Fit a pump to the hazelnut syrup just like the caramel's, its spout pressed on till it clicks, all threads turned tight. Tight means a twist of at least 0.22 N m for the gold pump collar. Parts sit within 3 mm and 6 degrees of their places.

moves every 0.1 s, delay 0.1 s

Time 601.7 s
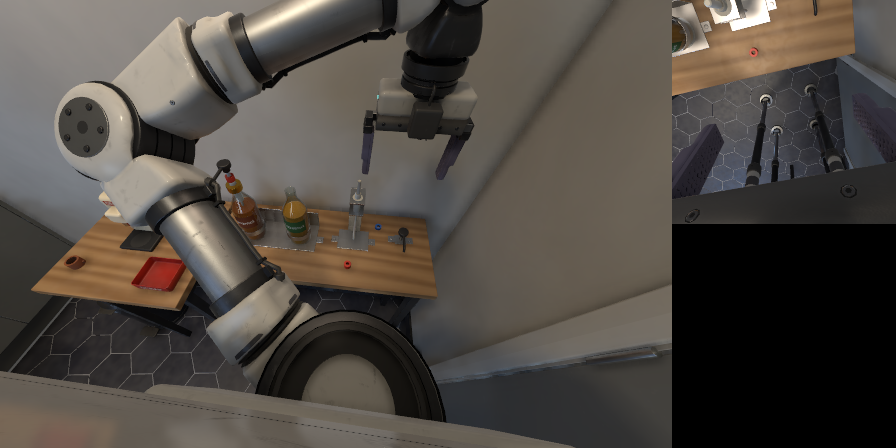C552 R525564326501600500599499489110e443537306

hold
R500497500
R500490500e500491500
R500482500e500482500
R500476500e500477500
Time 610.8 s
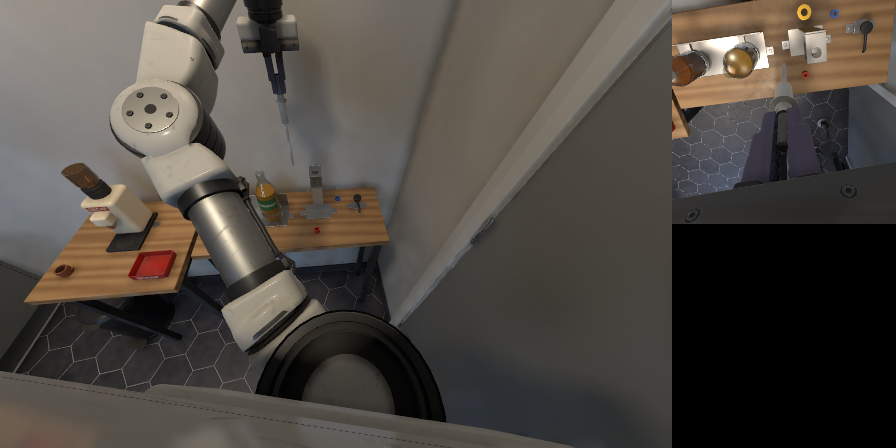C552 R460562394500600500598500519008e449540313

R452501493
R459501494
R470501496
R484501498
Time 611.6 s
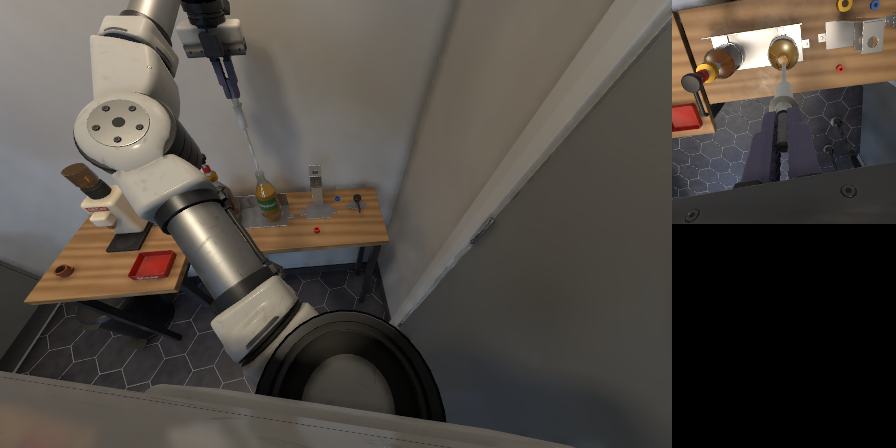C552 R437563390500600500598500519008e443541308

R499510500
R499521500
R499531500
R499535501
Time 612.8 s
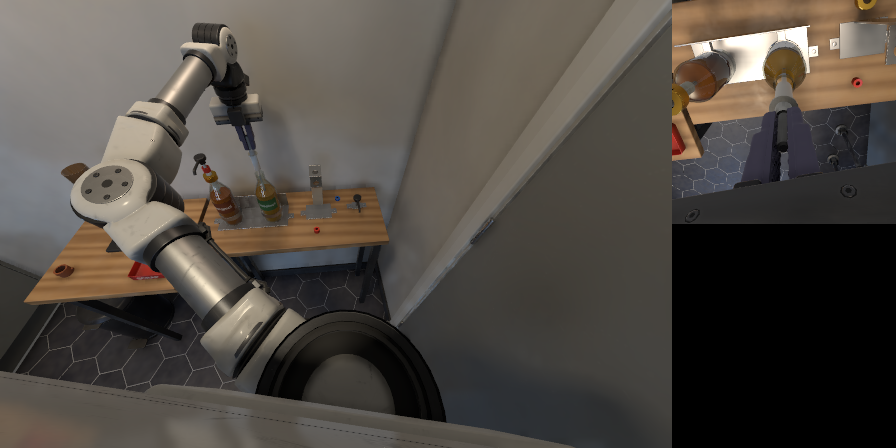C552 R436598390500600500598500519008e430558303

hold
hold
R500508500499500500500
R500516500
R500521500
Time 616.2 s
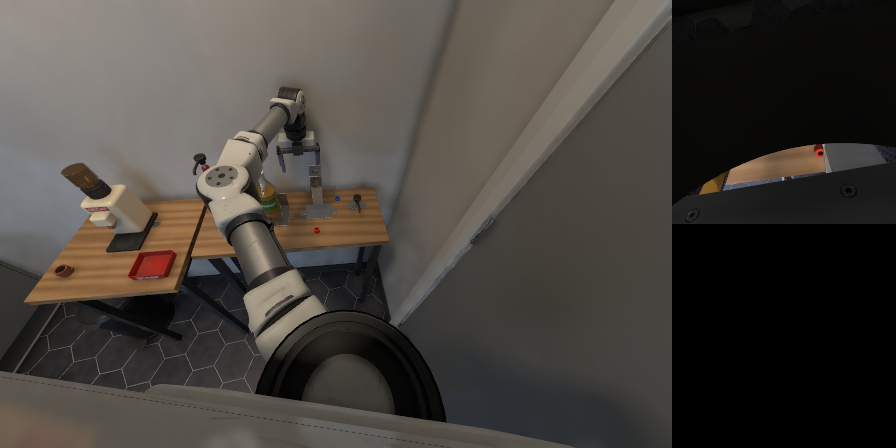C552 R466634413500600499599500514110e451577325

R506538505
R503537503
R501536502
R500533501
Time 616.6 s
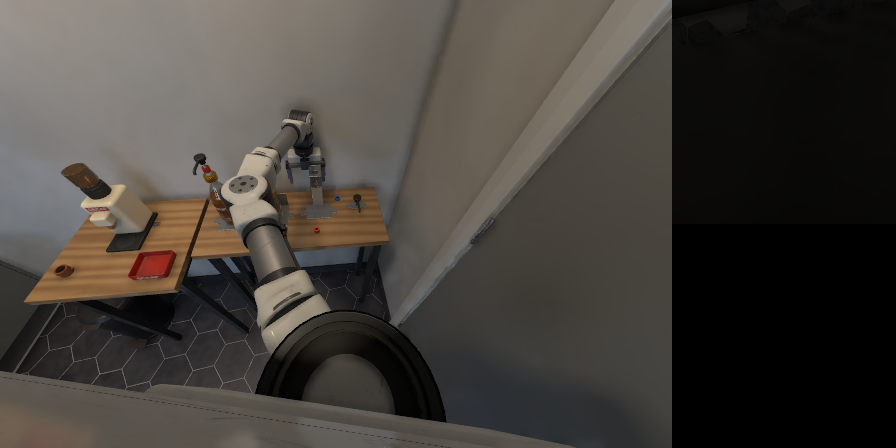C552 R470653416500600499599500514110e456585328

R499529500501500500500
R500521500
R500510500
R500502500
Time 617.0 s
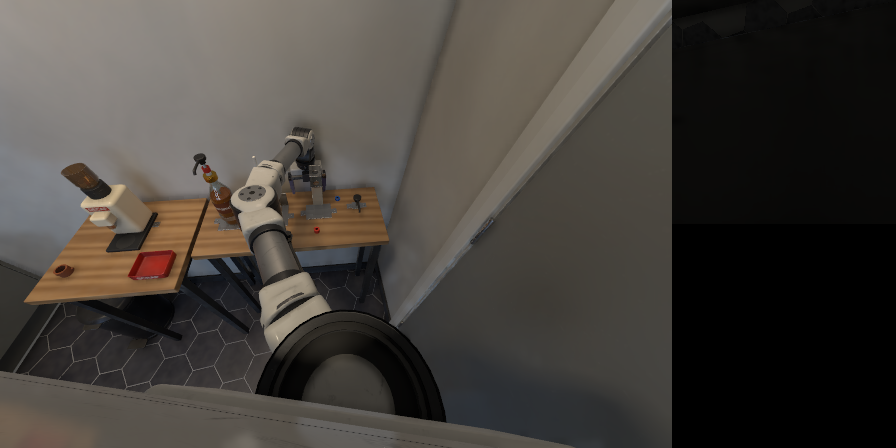C552 R470664416500600499599500513110e457591328

hold
hold
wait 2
R500500501
hold
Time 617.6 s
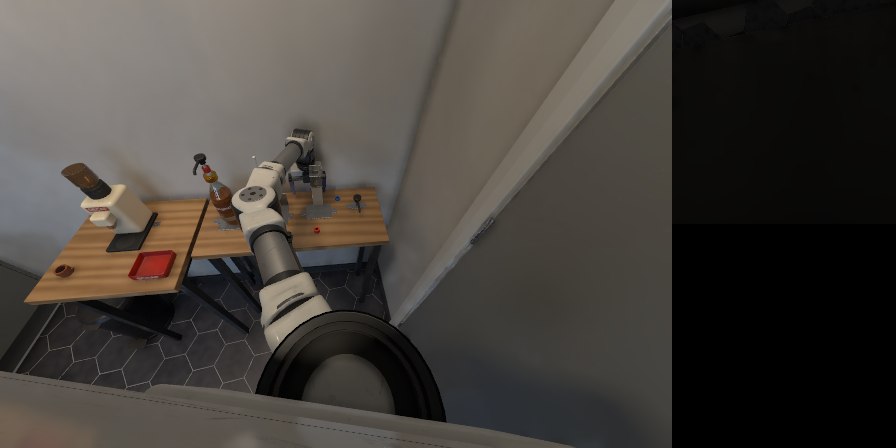C552 R470665416500600500599500514110e457592328

hold
hold
R500507499
R501514498
R501518498
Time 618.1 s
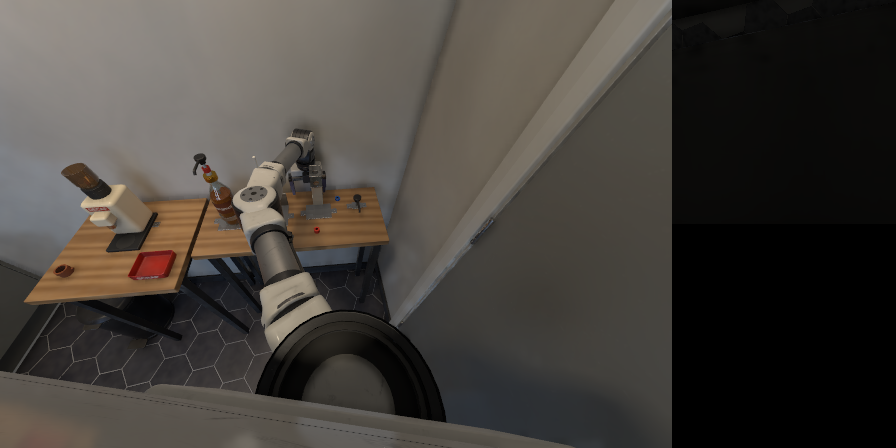C552 R470666416500600500599500514110e458592328

R500516499
R500510500
hold
hold
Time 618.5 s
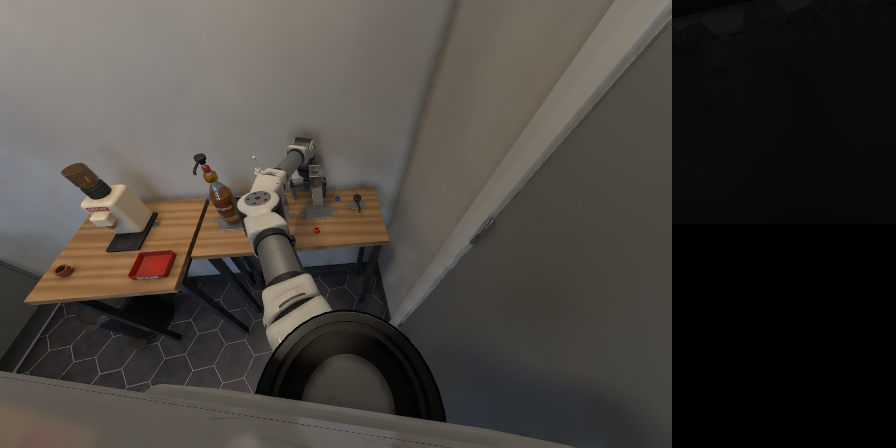C552 R470673415500600500599500513110e459595328

R499500500500500500460
R499500500500500500460
R500500500500500500460
hold
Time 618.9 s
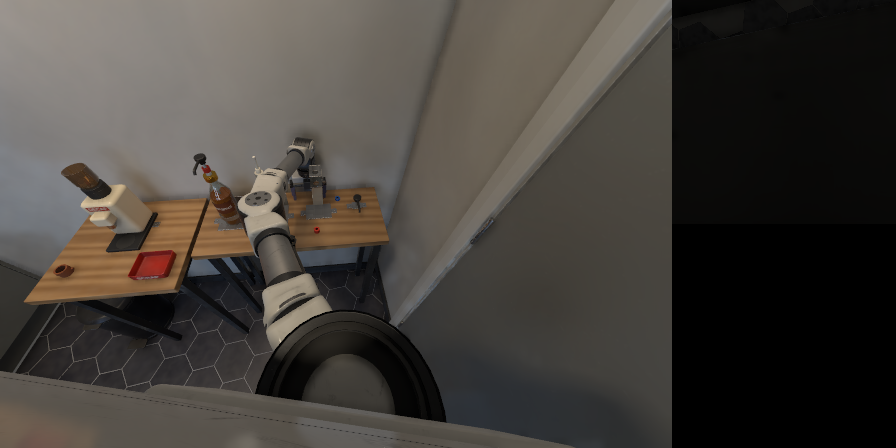C552 R470673416500600500599500513110e459595328

R500500500500500500460
R500500500500500500460
R500500500500500500470
hold
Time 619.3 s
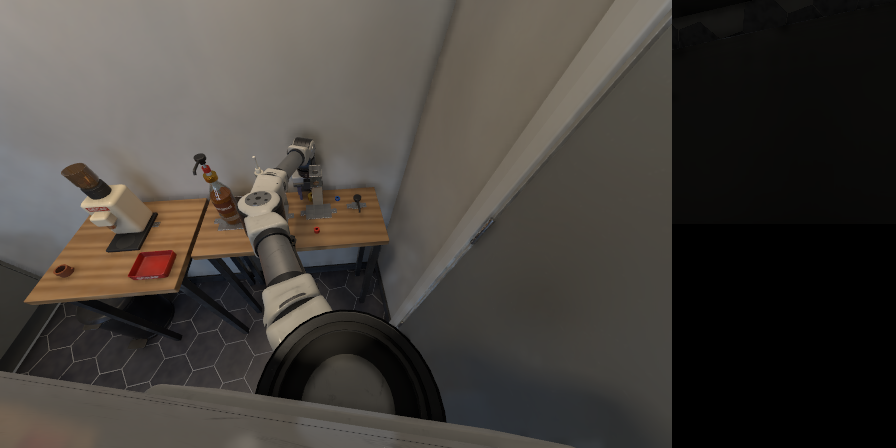C552 R470673416500600500599500513052e459595328

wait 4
R500500500500500500491
hold
hold
hold
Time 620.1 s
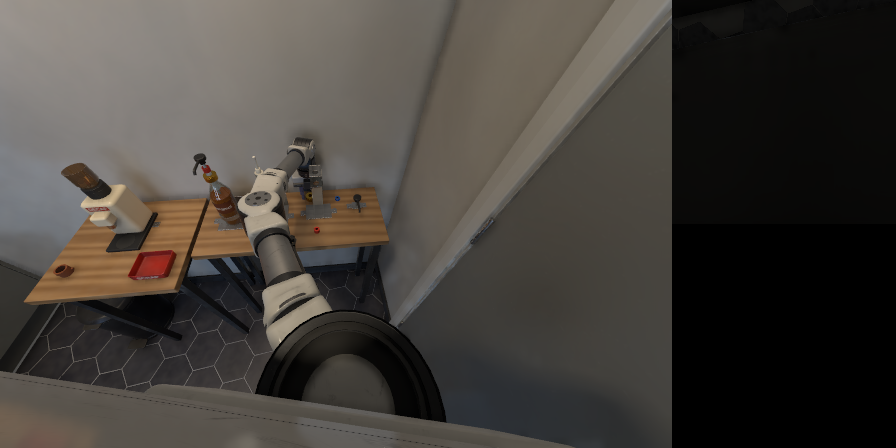C552 R470673416500600500599500513041e459595328

R500500500500500500491
hold
hold
hold
R500490500
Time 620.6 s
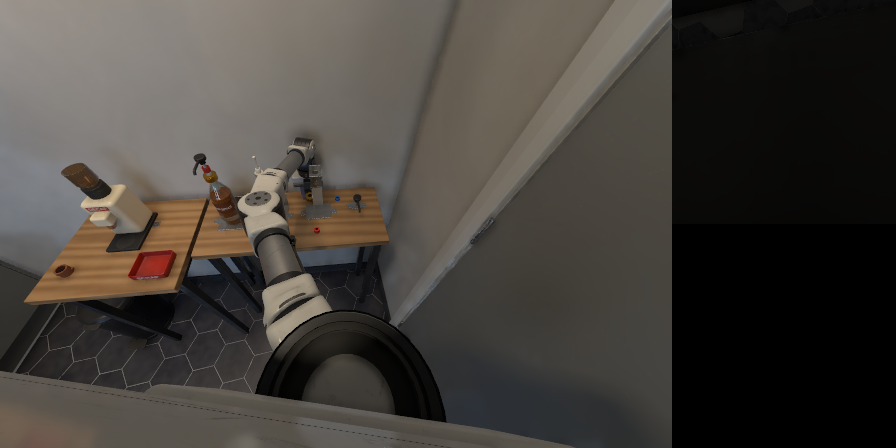C552 R470673416500600500599500513037e459595328

R500479500
R500471500
R500468499
R499464499499497500500
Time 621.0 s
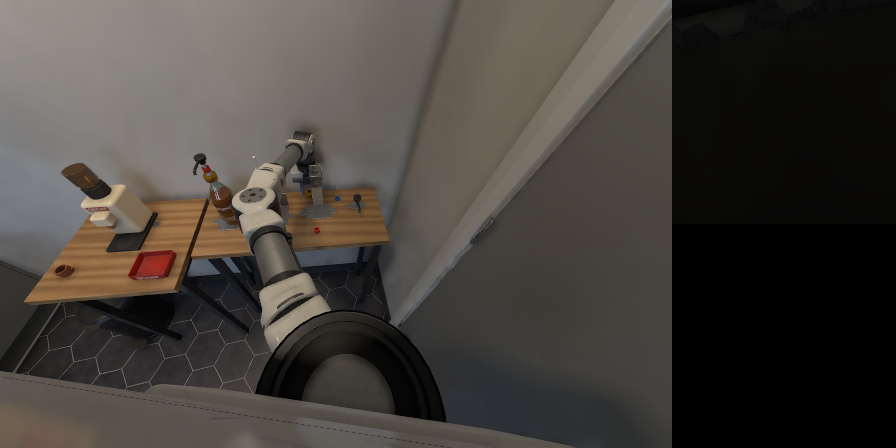C552 R470665416500600500599500513037e457592328

R497463497499491500500
R494464494500481500500
R489466491500470500500
R486469489500462499500
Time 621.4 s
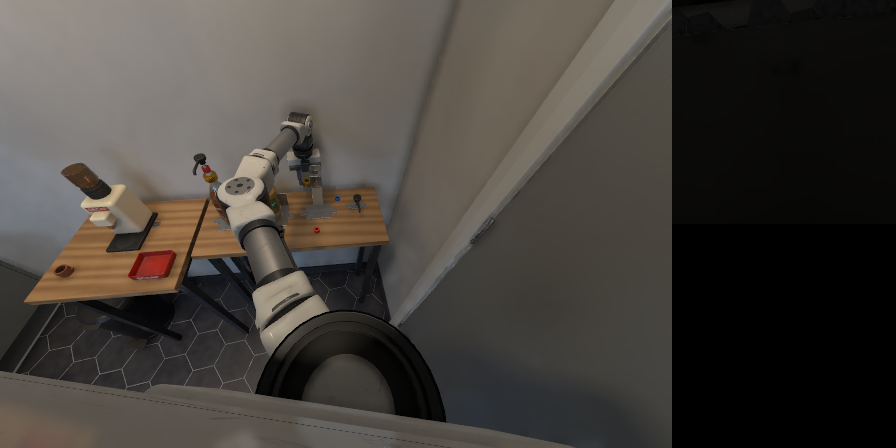C552 R468650414500600500596500528037e453584326

R484470487500456499500
R483470486500454500500
R483470487500454500500
R484470487500453500500e486487488
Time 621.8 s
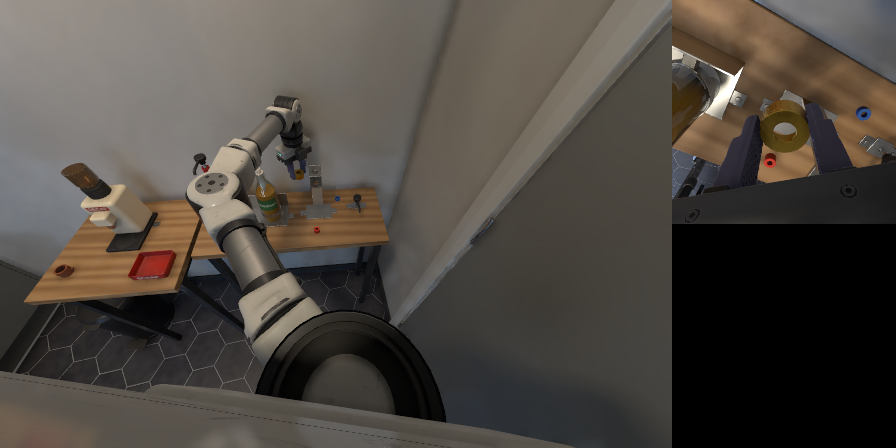C552 R463638410500600500569500573037e445577321

R483470487500453500500e487489489
R483470486500453500500e487487487
R483469486500454499500
R484469487500454499500
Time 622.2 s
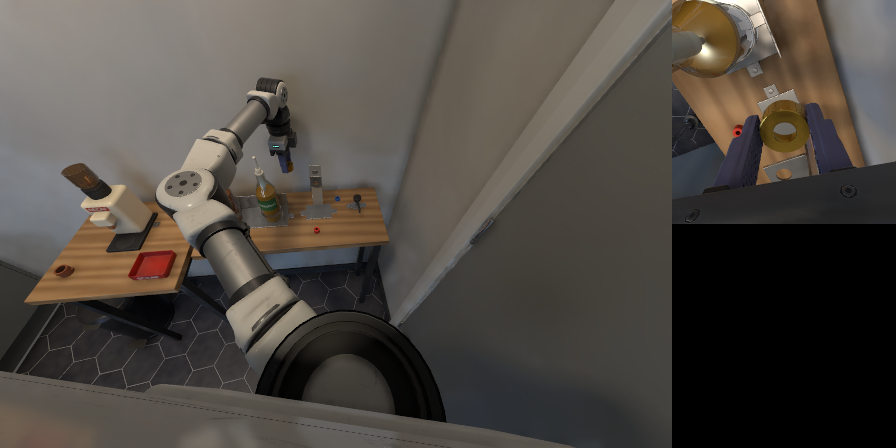C552 R455624403500600500498500600037e439571315

R483470487499453500500
R483470487500453500500
R483469487500453500500
R483470486500454500500
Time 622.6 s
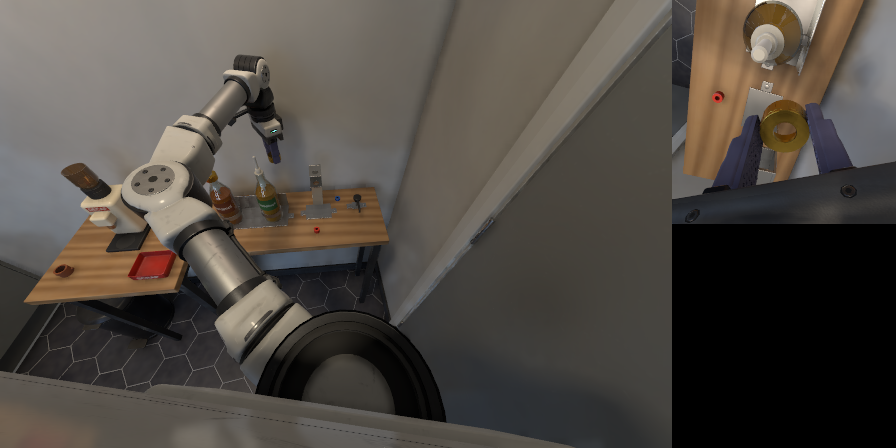C552 R447610398500600500435501576037e435564310

R484471487500454500500
R484474488500453500500
R486479489500452500500
R489493491500454500500
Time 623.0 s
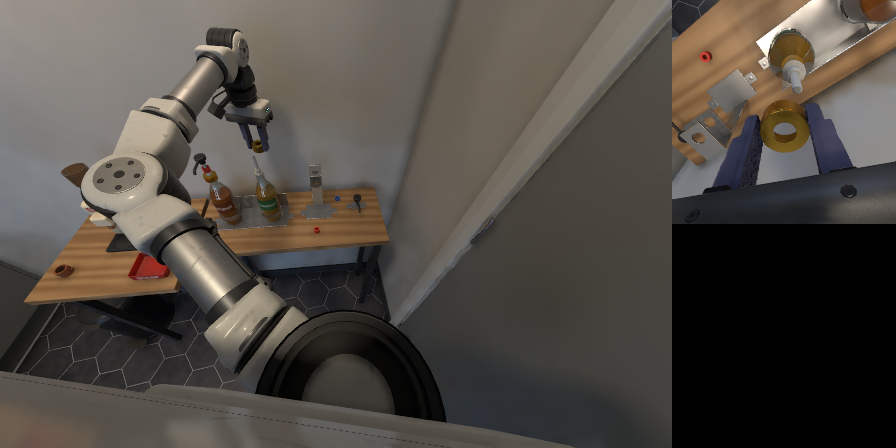C552 R440598392501600500402501517037e432556305

R493506494500458500500
R496512498499468500500
R499512500500478500500
R500508500500489500500
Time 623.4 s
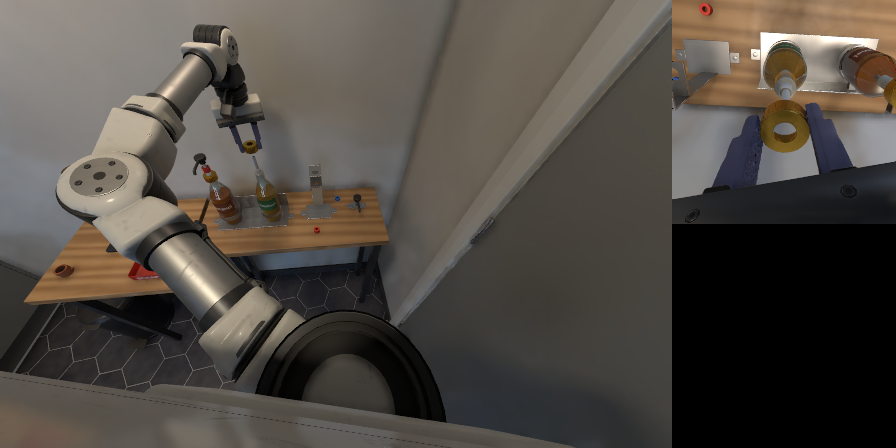C552 R437598389501600499409500459037e431555301

hold
R500500500500500500500
hold
R500501500
R500509500
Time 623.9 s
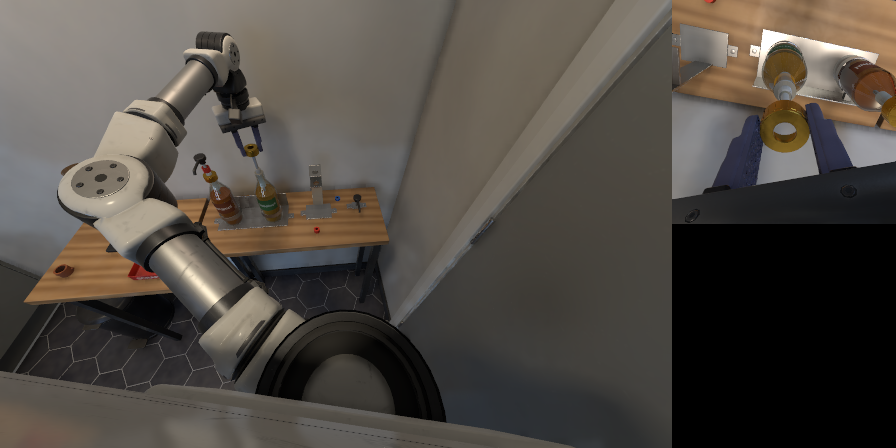C552 R437600389501600499413500450037e430556301

R500519500
R500527500
R499530500
R499530500
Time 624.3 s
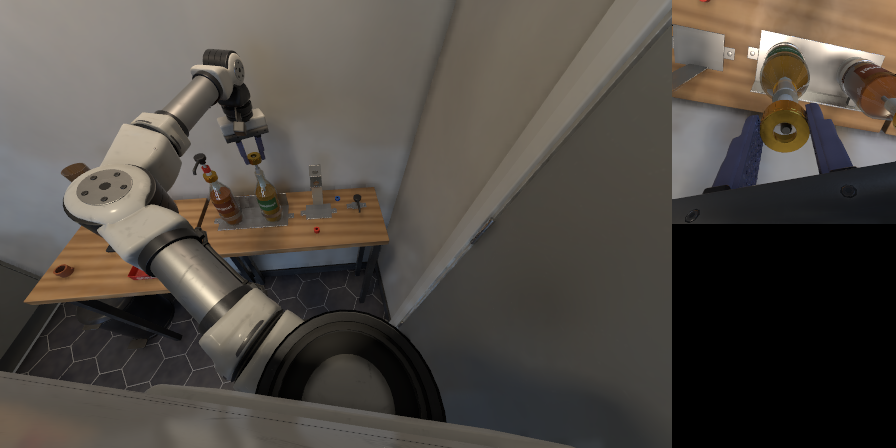C552 R437609389501600499413500450037e429559301

R500527500
R500519500
R500512500
hold
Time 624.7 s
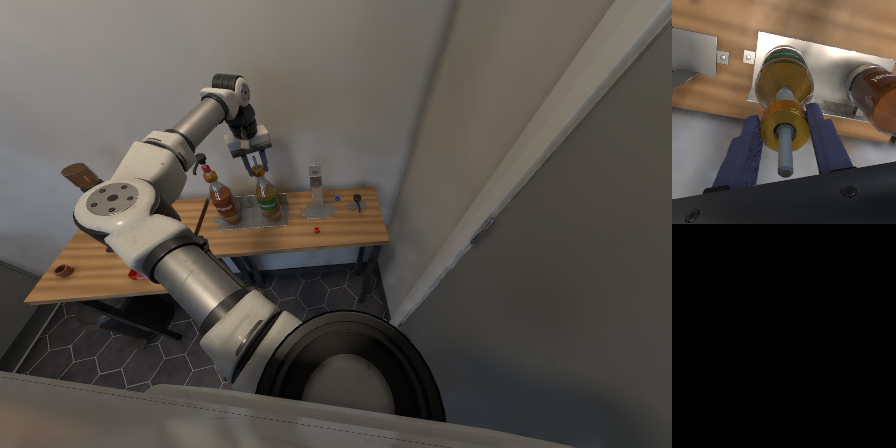C552 R437618389501600499413500450037e427564300

hold
R499502500500521500500
R499501500500543500500
R498501500500552500500
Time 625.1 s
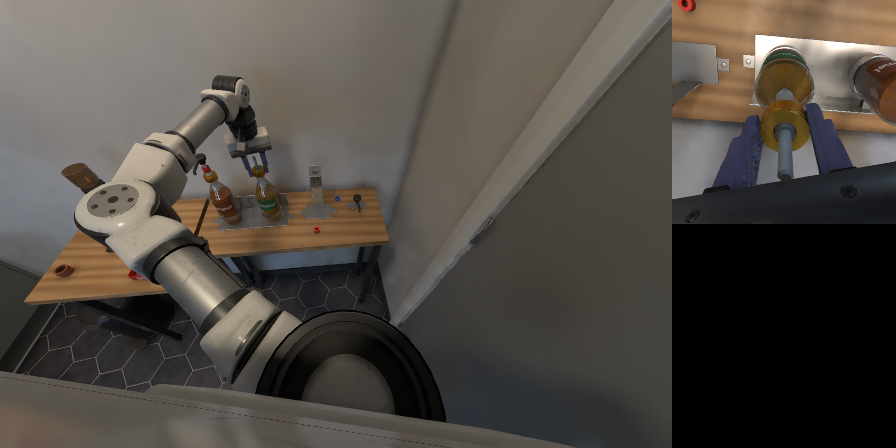C552 R437619389501600500405501469037e427565300

R498501500500553500500
R498501501500553500500
R498501501500552500500
R498501501500552500500
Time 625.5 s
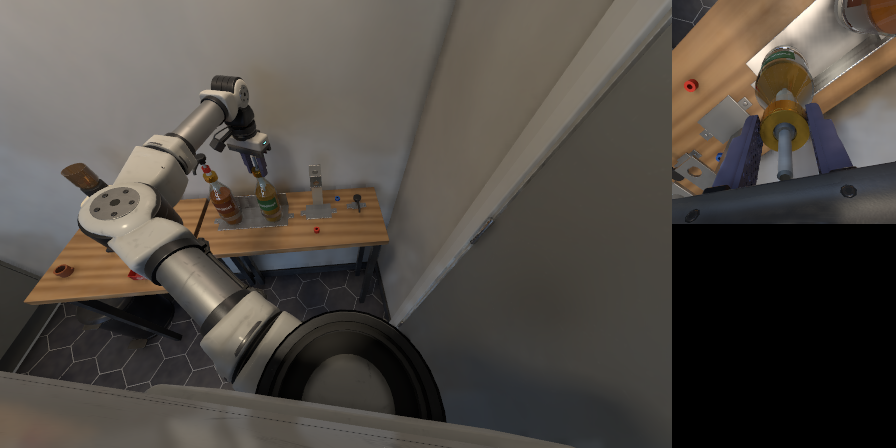C552 R436619389501600499410501544037e427566300

R499501501500553500500
R499501502500553500500
R499501502500553500500
R499501502500552500500
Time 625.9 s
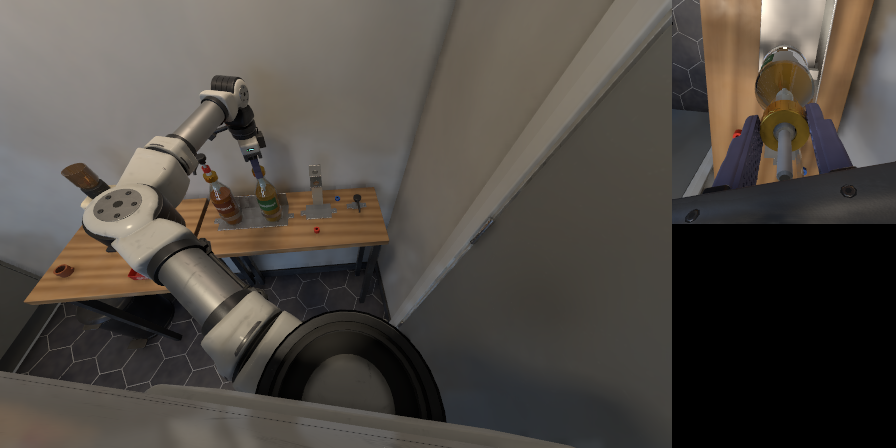C552 R436619390501600499458501591037e427567301

R499501502500552500500
R500501502500553500500
R500501502500553500500
R500501502500552500500
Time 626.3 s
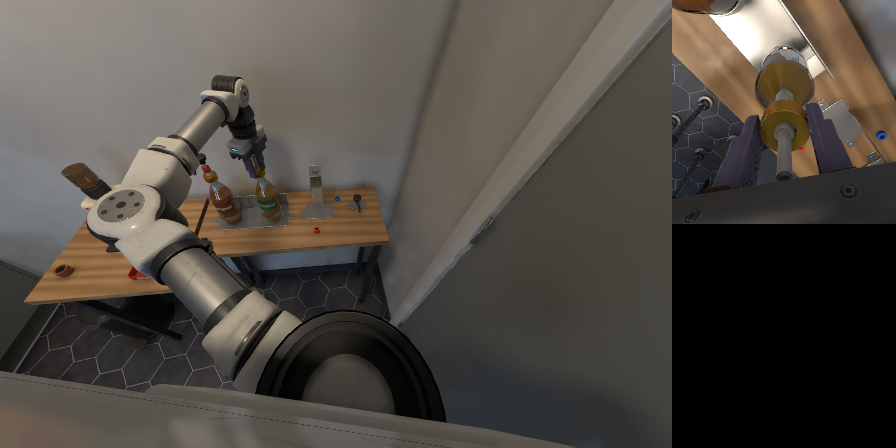C552 R436619390501600500533500594037e427568301

R500501502500552500500
R501501502500553500500
R501501501500549500500
R500501501500531500500
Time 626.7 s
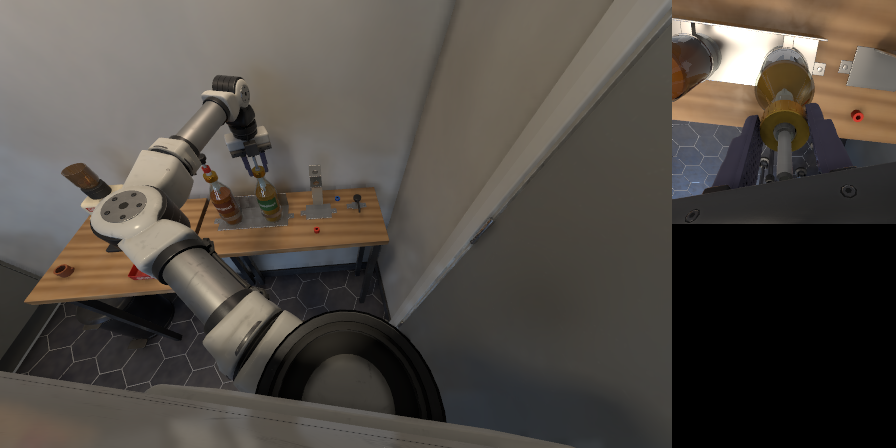C552 R436619391501600500593499536037e428569302

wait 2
R500501501500500500500
hold
R500501501500500500511
hold
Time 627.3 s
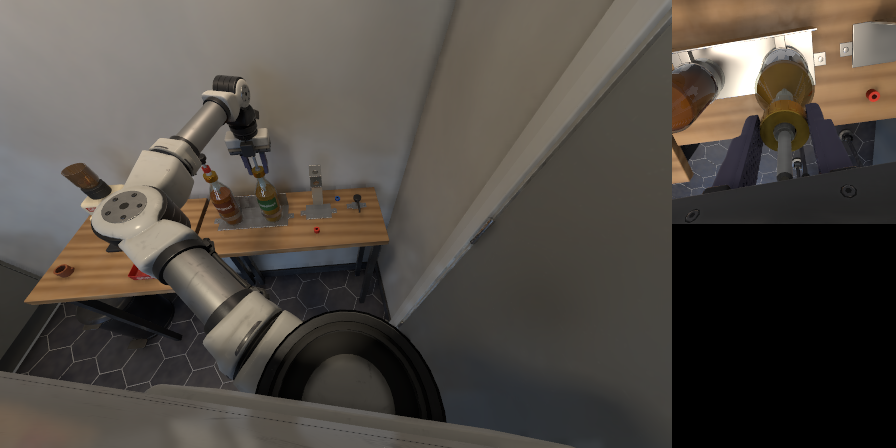C552 R437619391501600500598499518037e428569302

hold
hold
R500500500500496500500
R500499498500478500500
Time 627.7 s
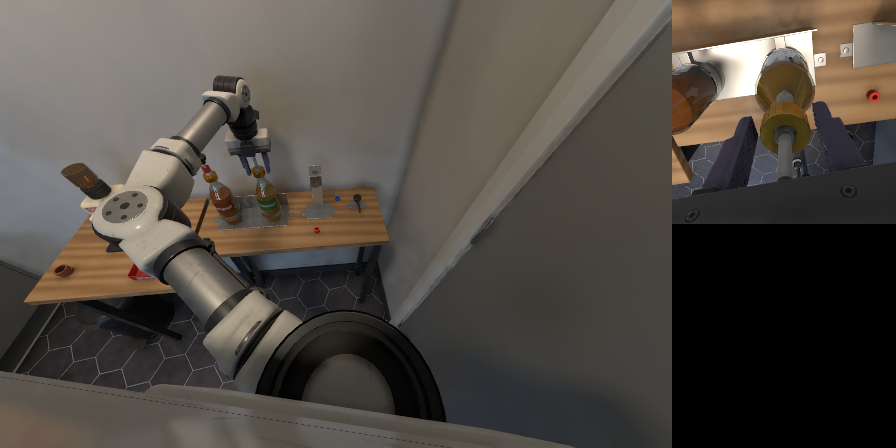C552 R436619391501600500598499517048e428569302

R500499497500459500500
R500500498500450500500
R500500499500448500500e499502499
R500500500500447500500
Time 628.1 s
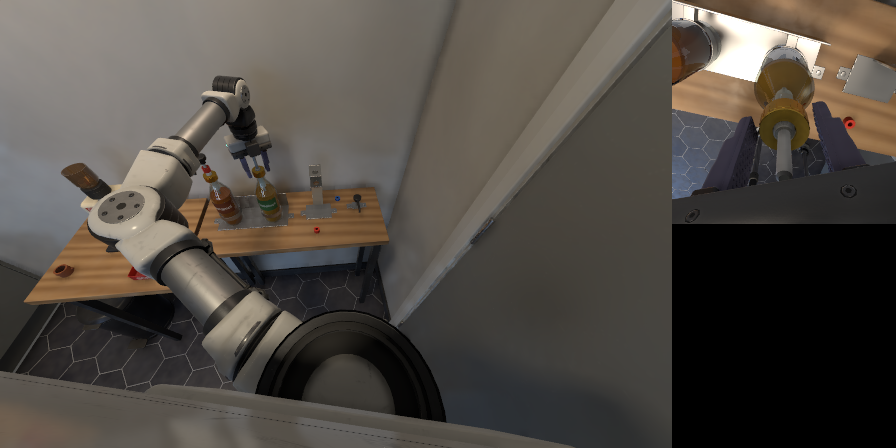C552 R437619390501600500578500562048e427569301

R500500500500447500500
R501500500500448500500
R501500500500448500500
R500500500500448500500
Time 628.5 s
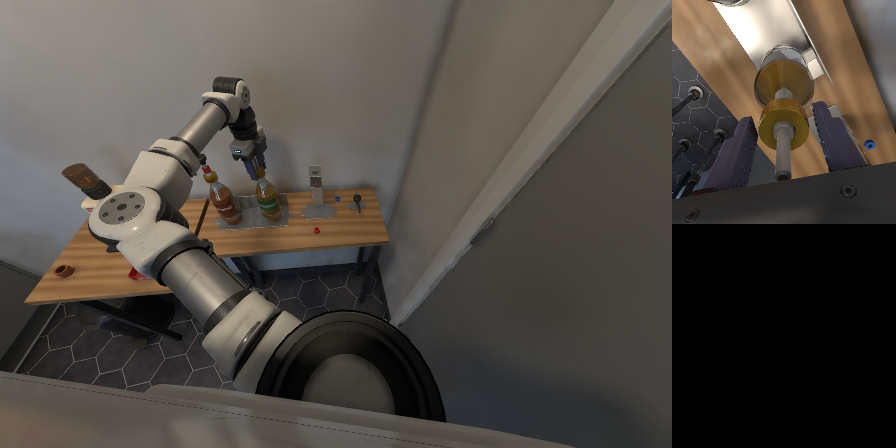C552 R437620390501600500512500599048e427569301

R499500500500448500500
R500500500501448500500
R500500500501447500500
R500500500500447500500
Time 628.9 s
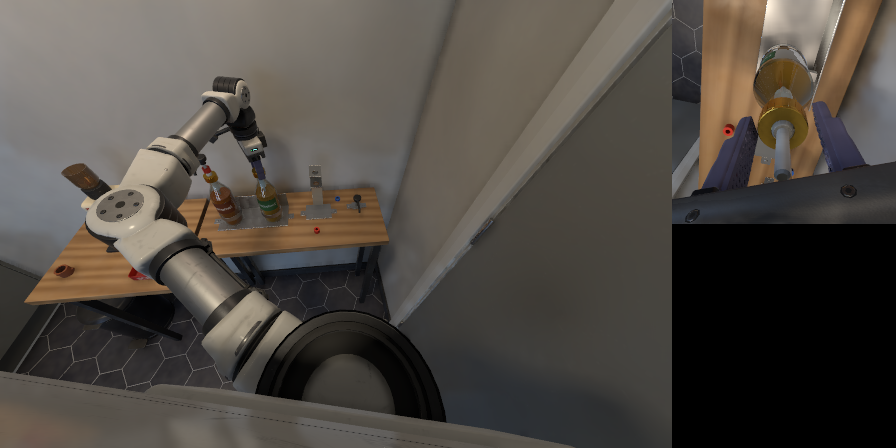C552 R437620390501600500440500580048e427568301

R500500500500448500500
R500500500500448500500
R500500500500448500500
R500500500500448500500
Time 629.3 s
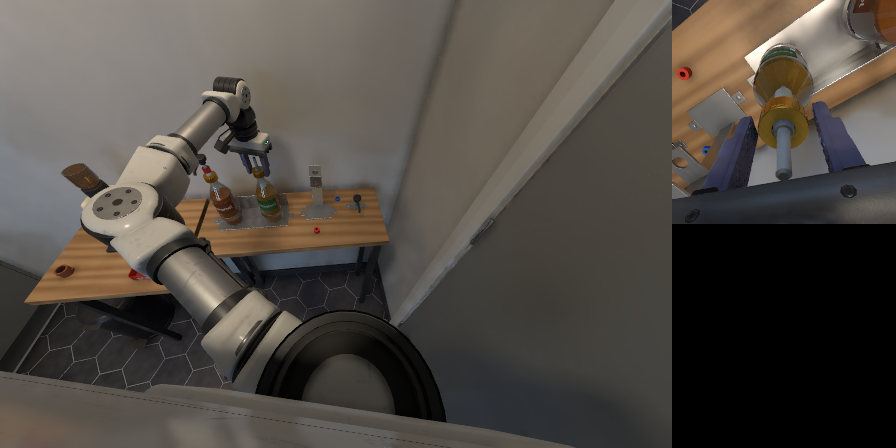C552 R437620390501600500401501515048e427566301

R500500500500448500500e500500499
R500500500500448500500
R500500500500448500500
R500499500501447500500
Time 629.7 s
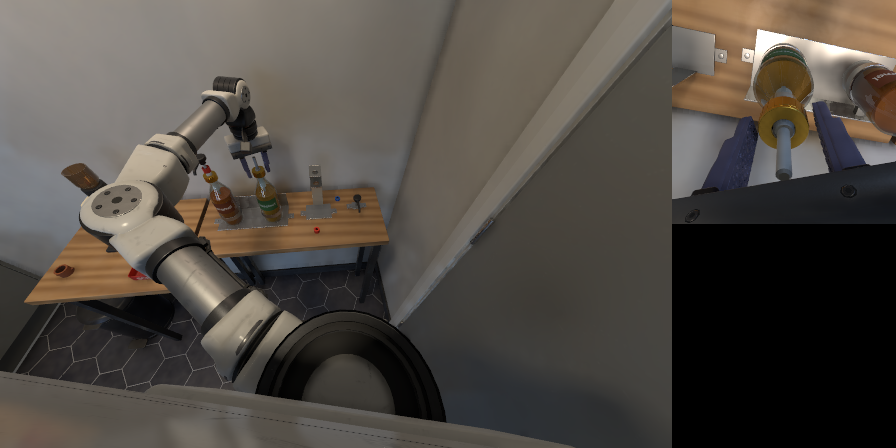C552 R437620390501600499419500442048e427565301

R500500500501447500500
R500500500500448500500
R500500500500448500500
R500500500500448500500
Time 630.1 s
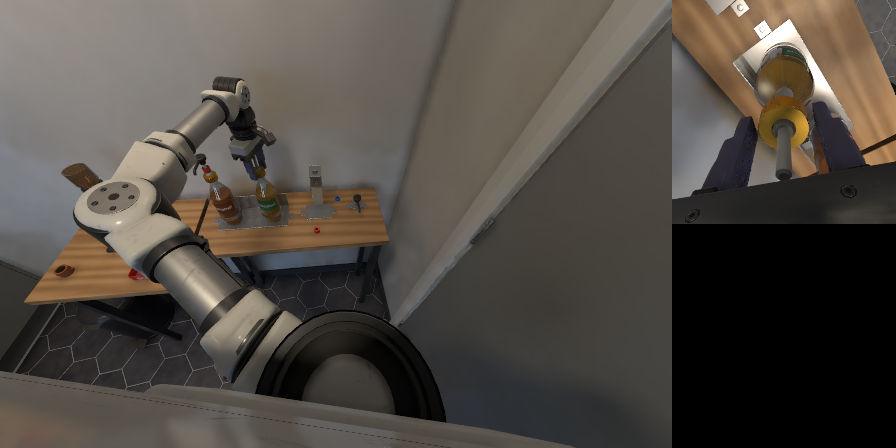C552 R437619390500600500483500402048e428564301

R500500500500448500500
R500500500500448500500
R500500500500451500491e500500499
R500500500500469500500
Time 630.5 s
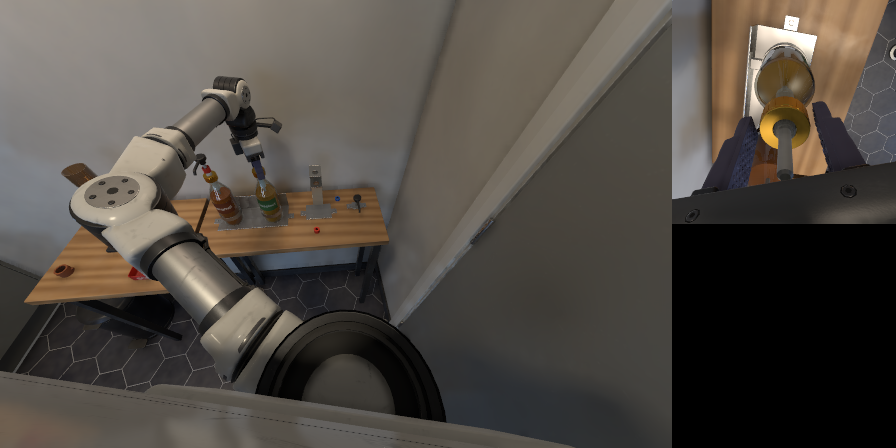C552 R437619390500600500556500417048e428561301

R500500500500488500500
hold
R500500500501500500491
hold
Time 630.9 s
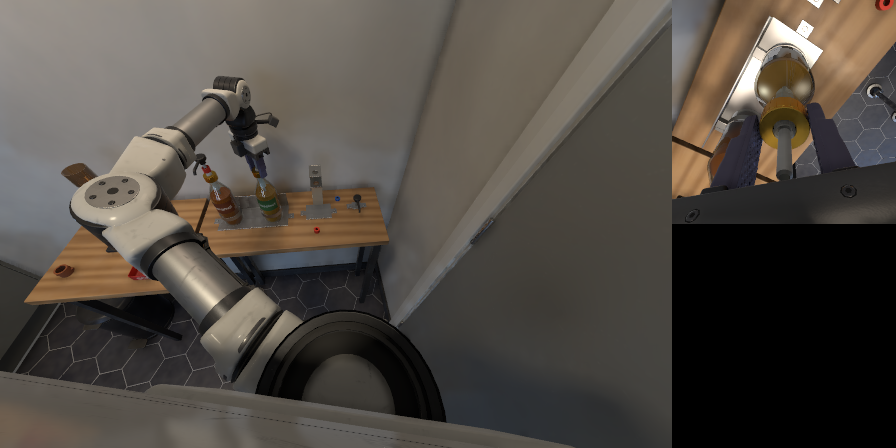C552 R437619390500600500577500436039e428562301

R499500500500504500500
R500500500500524500500
R500500500500544500491
R500501500500554500500
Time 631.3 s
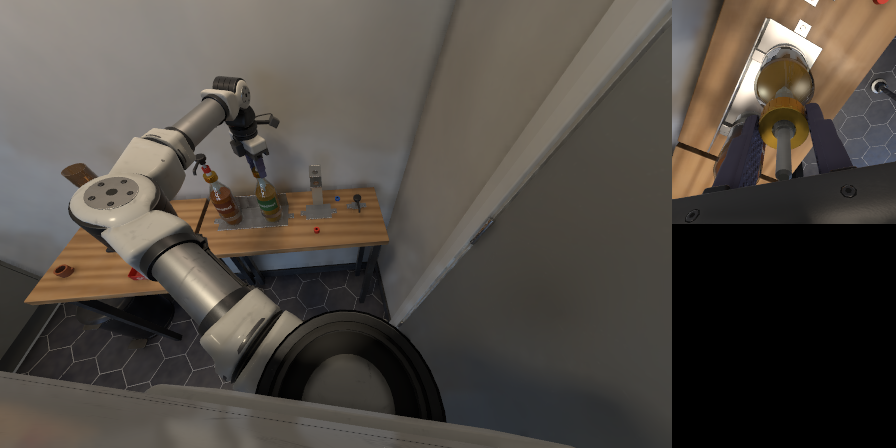C552 R437619390501600500567500426037e428562300

R499501500500556500500
R499501500500556500500
R500501500500556501500
R500501500500557501500
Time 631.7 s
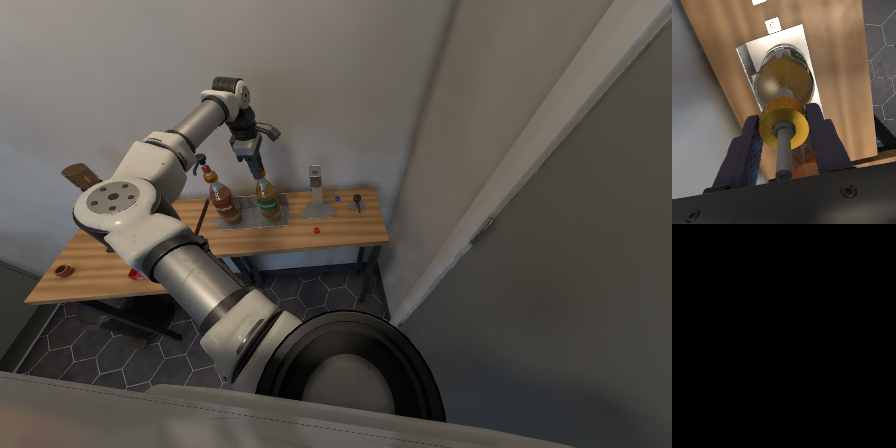C552 R437619390501600500503500400037e427564300

R500501500500557500500
R499501500499556500500
R499501500499556501500
R500501501500557501500
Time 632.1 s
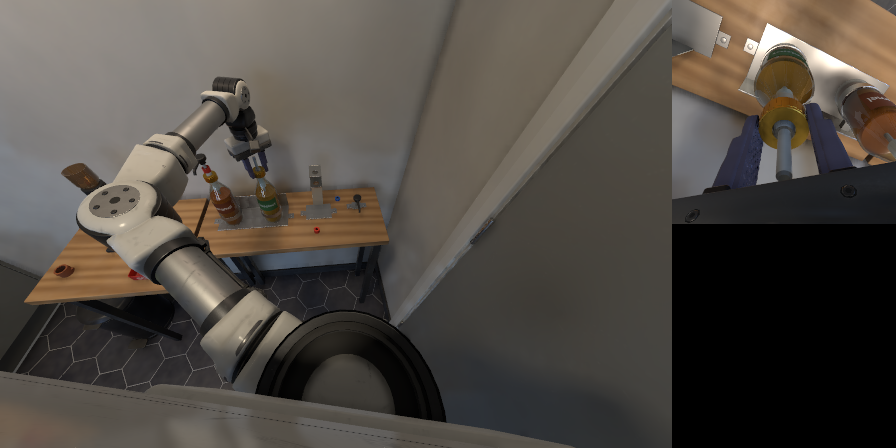C552 R437620390501600500421501438037e427565301

R500501501500557501500
R500501500500556501500
R500501500500556501500
R500501500500557501500
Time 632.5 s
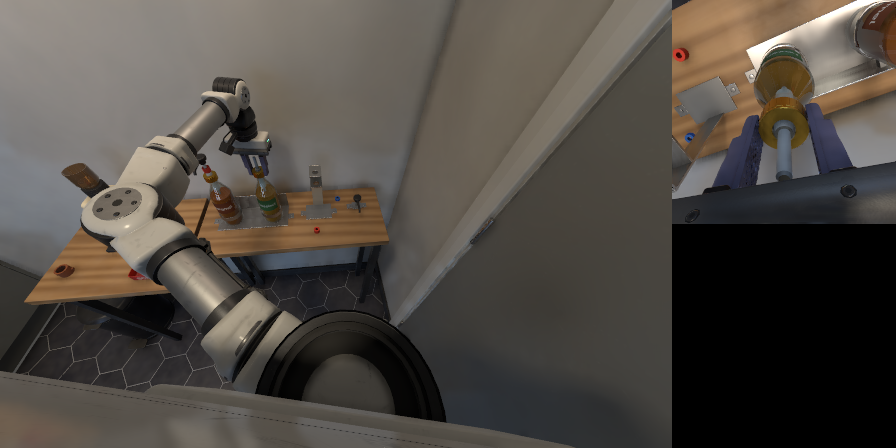C552 R437620390501600500401501516037e427567301

R500501501500557501500
R500501501500556501500
R500501501500556501500
R500501501500556500500
